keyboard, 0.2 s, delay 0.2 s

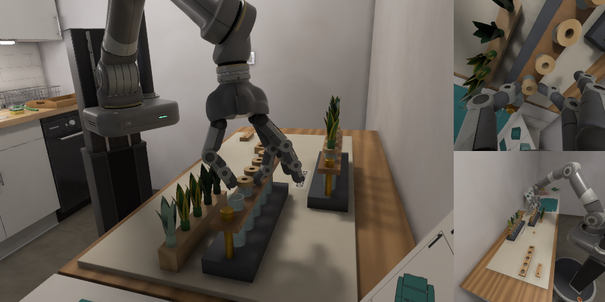R 20 230 560, 6 99 -12, 99 -4 13, 28, tips 0 -27 175, 30 95 176, 0 24 178, -30 94 176. Camera 380, -2 30 95, 100 5 0

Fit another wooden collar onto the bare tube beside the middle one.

> r18 w4 e1 z22 thumb 0 -10 0 index 0 13 -7 middle 0 11 0 ring 0 13 -6
